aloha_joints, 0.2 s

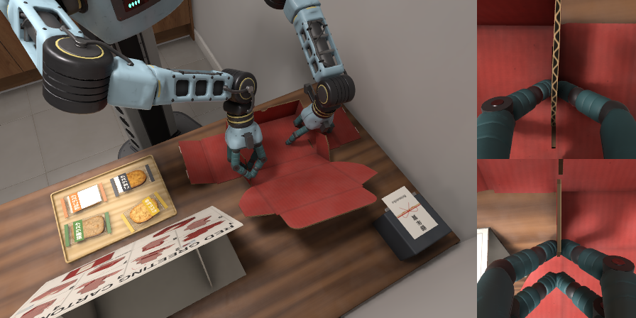R joints 99 19 -121 96 68 -70 25, 531 -109 89, 41 -24 -88, 50 86 0, 0, tips 18 -4 130, 19 8 131, -19 5 130, -19 -5 130. L joints 77 8 -103 38 94 -82 -90, 559 143 17, -17 9 -98, 51 86 -1, 0, tips 18 5 130, 19 -9 132, -19 -66 130, -19 68 130. Torso joints 691. Base. Camera 731 -417 774, -30 40 -87, 77 64 3
[1.343, 0.135, -1.801, 0.658, 1.644, -1.427, -1.567, 0.00, 0.018, 0.005, 0.130, 0.019, -0.009, 0.132, -0.019, -0.066, 0.130, -0.019, 0.068, 0.130, 1.730, 0.337, -2.119, 1.675, 1.179, -1.229, 0.435, 0.00, 0.018, -0.004, 0.130, 0.019, 0.008, 0.131, -0.019, 0.005, 0.130, -0.019, -0.005, 0.130, 0.691, 0.000, 0.000, 0.000]

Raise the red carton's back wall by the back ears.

[1.315, 0.081, -1.808, 0.564, 1.643, -1.431, -1.593, 0.00, 0.018, -0.004, 0.125, 0.019, 0.003, 0.127, -0.019, -0.066, 0.132, -0.019, 0.066, 0.131, 1.731, 0.296, -2.126, 1.743, 1.131, -1.283, 0.548, 0.00, 0.019, 0.017, 0.116, 0.019, -0.025, 0.107, -0.019, -0.027, 0.106, -0.019, 0.026, 0.107, 0.690, 0.000, 0.000, 0.000]
